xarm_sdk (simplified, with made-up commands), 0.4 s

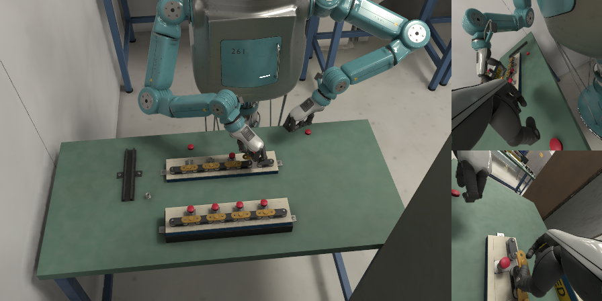R 398 -27 63, 0 0 -100, 70 71 0, 9, tips 18 30 106, 18 63 108, 6 44 63. L 278 151 50, 0 0 -100, -35 94 0, 15, tips 17 -26 107, 17 -68 108, 6 -43 74. Base. Camera 1254 -188 1170, -63 6 -78, 10 100 -1
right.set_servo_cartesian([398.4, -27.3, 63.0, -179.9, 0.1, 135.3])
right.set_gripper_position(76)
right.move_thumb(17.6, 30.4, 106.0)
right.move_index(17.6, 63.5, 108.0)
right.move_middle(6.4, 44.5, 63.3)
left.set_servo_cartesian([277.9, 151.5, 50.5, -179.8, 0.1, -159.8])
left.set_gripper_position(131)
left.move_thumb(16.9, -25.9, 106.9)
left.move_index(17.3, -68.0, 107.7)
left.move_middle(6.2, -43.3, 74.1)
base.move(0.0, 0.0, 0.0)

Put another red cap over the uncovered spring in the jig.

right.set_servo_cartesian([400.2, -17.4, 52.3, -180.0, 0.1, 135.3])
right.set_gripper_position(0)
right.move_thumb(18.3, 35.2, 103.8)
right.move_index(18.8, 56.5, 104.8)
right.move_middle(6.4, 44.5, 63.2)
left.set_servo_cartesian([259.8, 200.7, 22.1, -180.0, 0.1, -164.8])
left.set_gripper_position(129)
left.move_thumb(16.9, -26.0, 106.8)
left.move_index(17.5, -67.9, 107.3)
left.move_middle(6.2, -43.3, 74.3)
